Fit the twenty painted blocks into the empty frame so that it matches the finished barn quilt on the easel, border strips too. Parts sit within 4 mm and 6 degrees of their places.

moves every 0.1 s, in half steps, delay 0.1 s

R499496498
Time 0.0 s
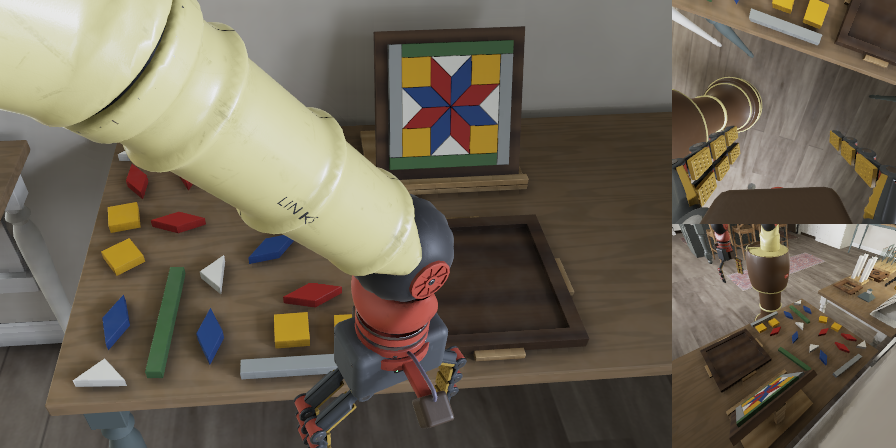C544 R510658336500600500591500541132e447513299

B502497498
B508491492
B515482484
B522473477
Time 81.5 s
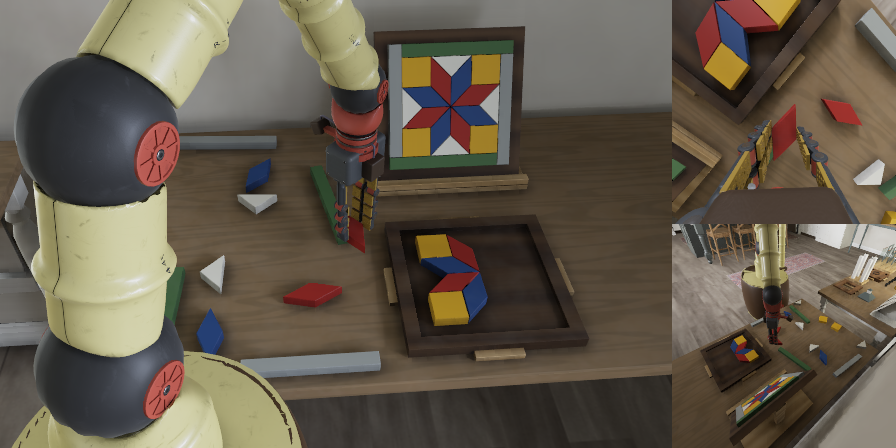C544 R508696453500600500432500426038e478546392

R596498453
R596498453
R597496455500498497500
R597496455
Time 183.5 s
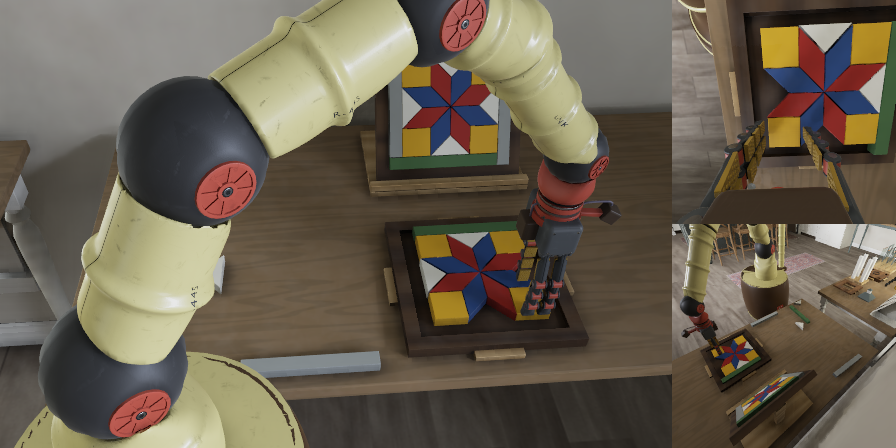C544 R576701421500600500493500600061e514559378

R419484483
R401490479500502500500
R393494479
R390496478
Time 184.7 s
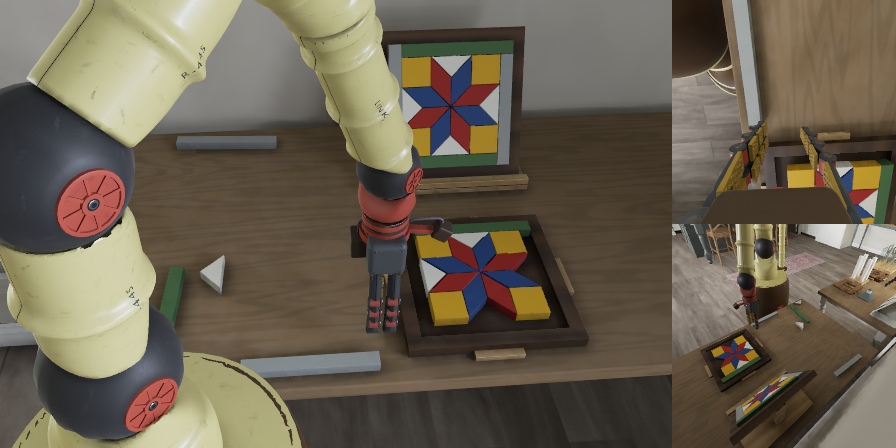C544 R515698410501600500494500600053e480538370

R393498479
R393498479
R392498477
R390498478
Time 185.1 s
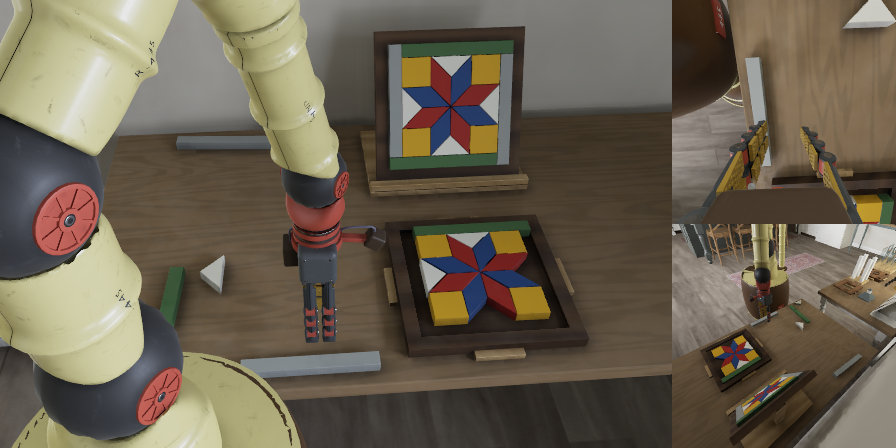C544 R492698405501600499495501600053e468534368

R391496480501502502500
R393496479
R393498479
R391498480
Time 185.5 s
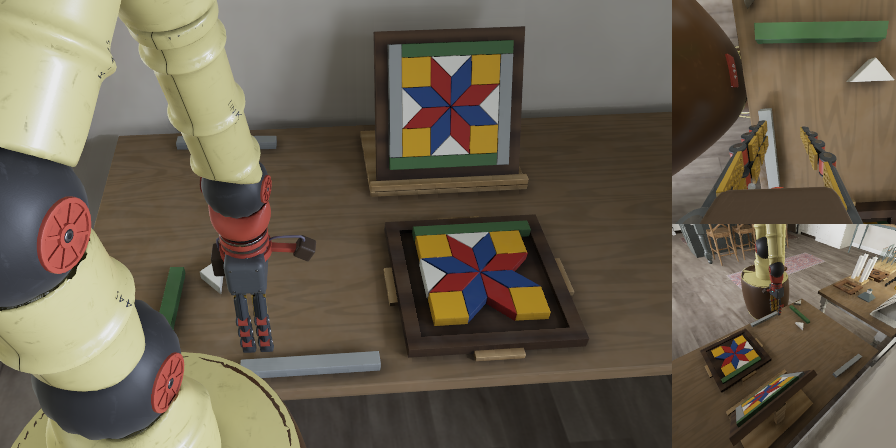C544 R465698400502600500496500600053e456532364

R392498481
R392498481
R393498479501502504500
R391500480
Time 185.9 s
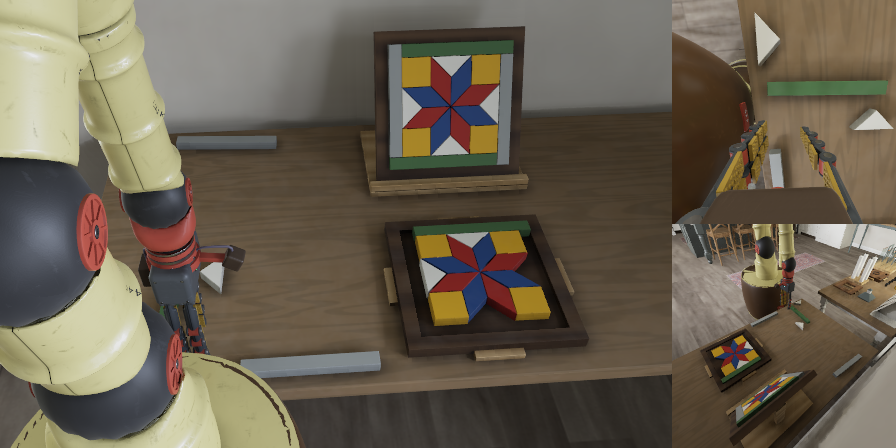C544 R442699396502600500497500600053e445531361

R393502479
R397502480
R402502484
R419502486
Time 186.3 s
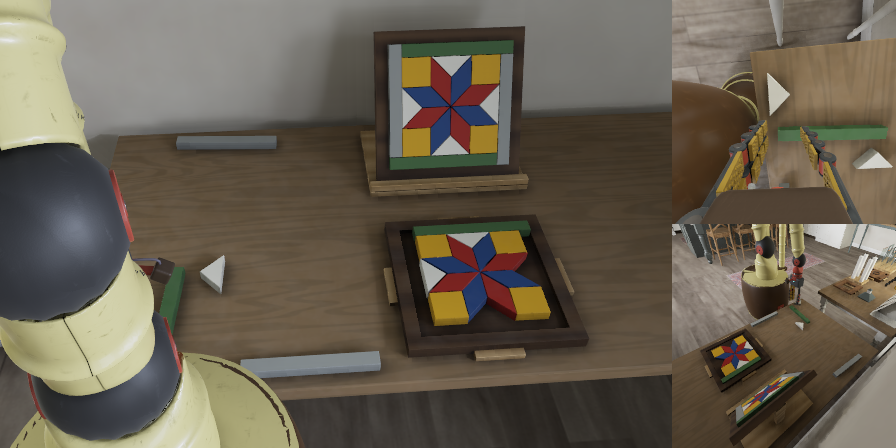C544 R422699392502600501498499600053e435531360

R439502488498502504500
R464500493
R482498497
hold
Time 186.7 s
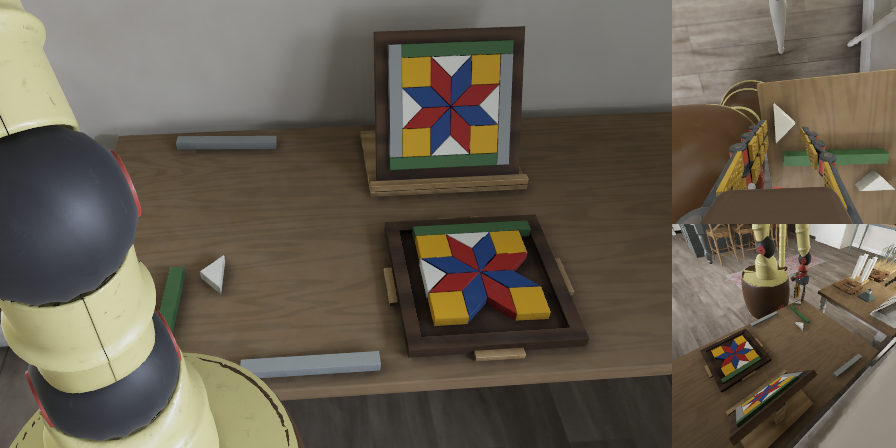C544 R409700390502600501498499600053e428532360

hold
hold
hold
hold
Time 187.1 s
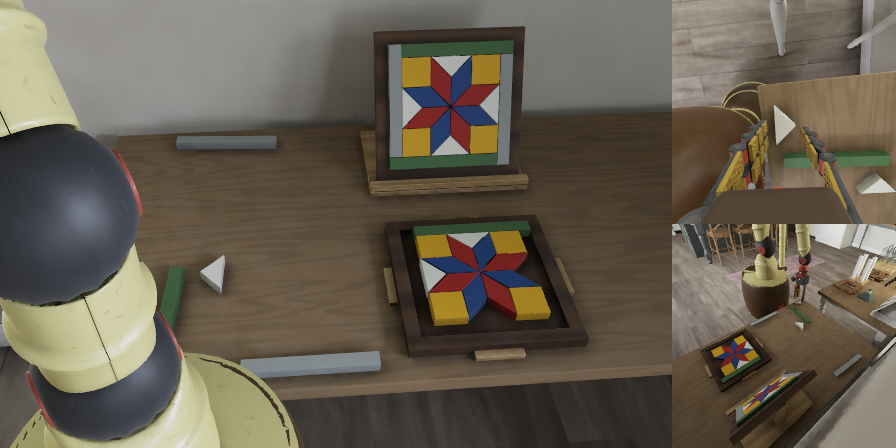C544 R408700390500600500498500600053e428532360

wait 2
R504498499
hold
R504498499
hold
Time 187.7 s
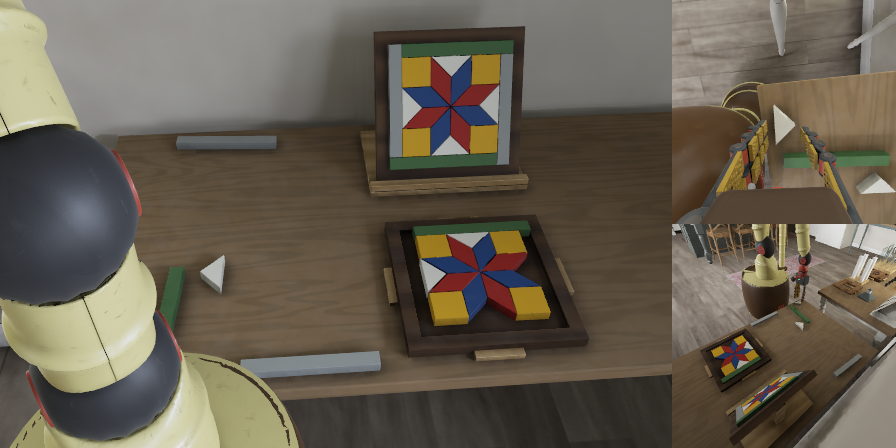C544 R408700390500600500498500600053e428532360

hold
R502512499
R500526500
R498534501
R500530500
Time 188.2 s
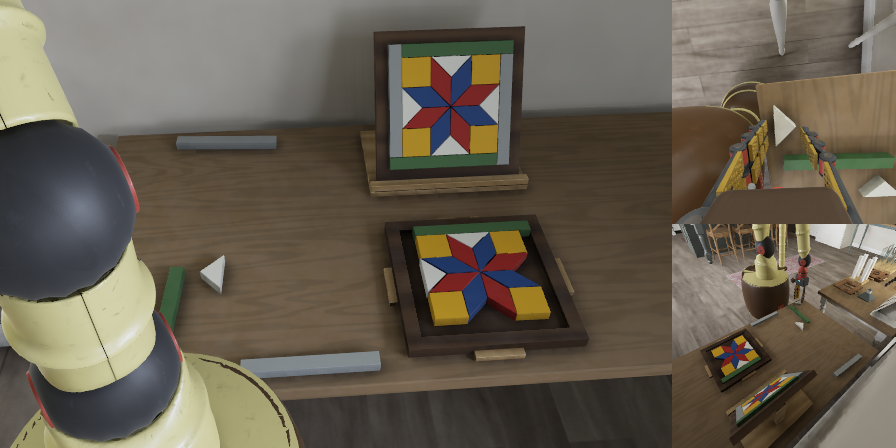C544 R408703390500600500498500600053e426534364

R503520497
R503508497
hold
hold
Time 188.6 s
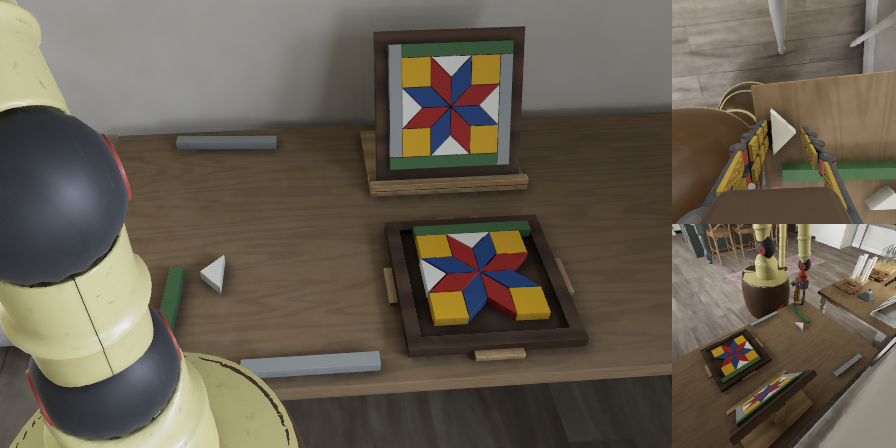C544 R408709390500600500498500600053e423538368

R502496499500500500479
hold
R502498499
hold
hold
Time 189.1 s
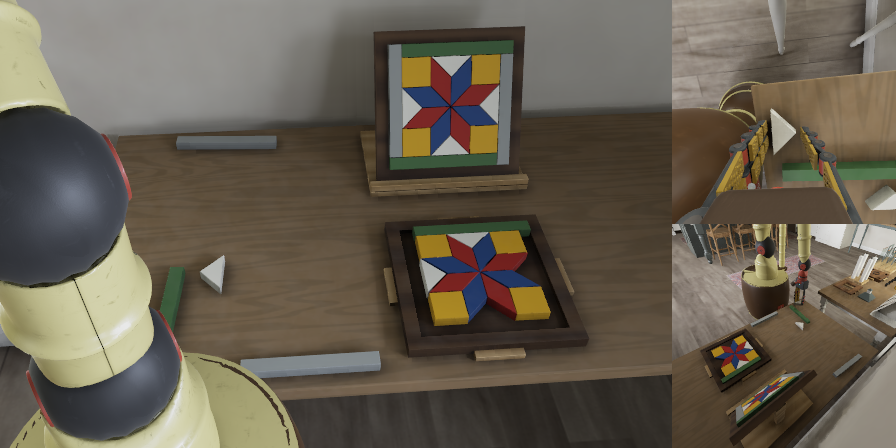C544 R408709390500600500498500600051e423538368

hold
hold
hold
R502494499500500500493
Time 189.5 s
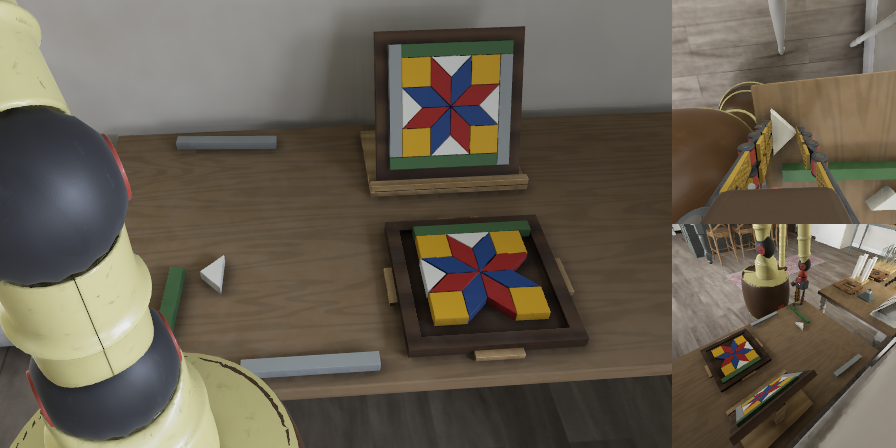C544 R408709390500600500498500600038e423538368

R502482499500500500504
R503466497
R506452498
R513446500
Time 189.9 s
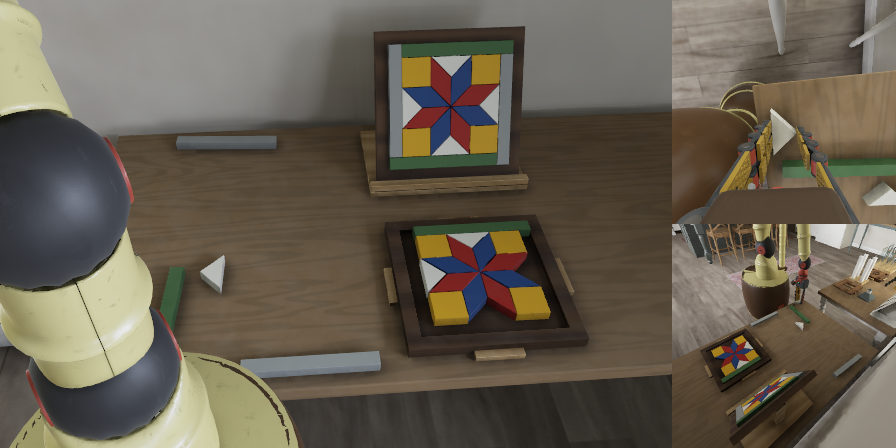C544 R408705390500600500498500600038e425536365

R534456504
R556470509
R581482514500500500500
R601492516
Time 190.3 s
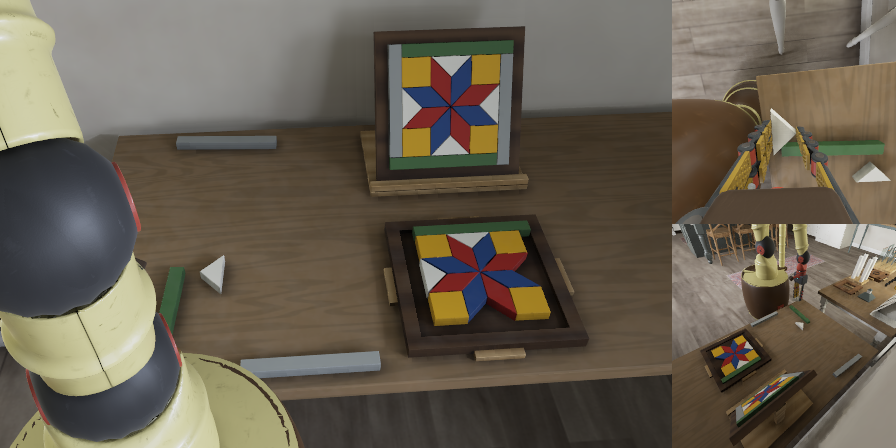C544 R415696391500600500498500600038e433530358

R609498517502498499500
R612498518
R613498516
R613498516
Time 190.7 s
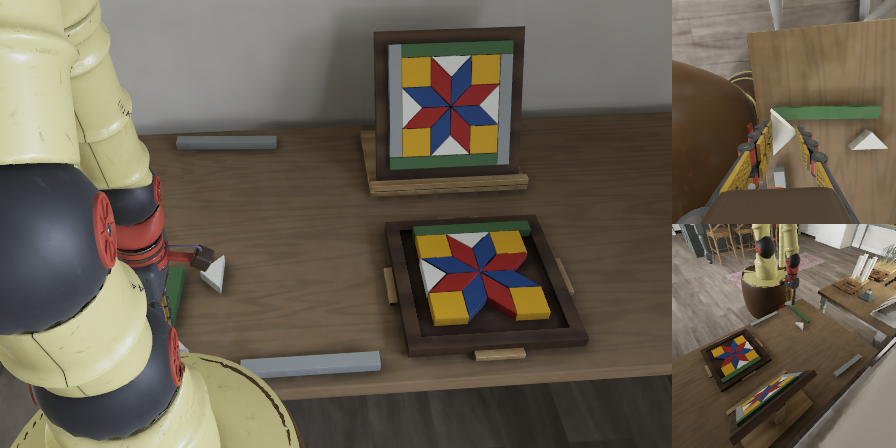C544 R434696395498600500497500600038e443529358

R613498516
R612498518499498496500
R612498518
R612498518
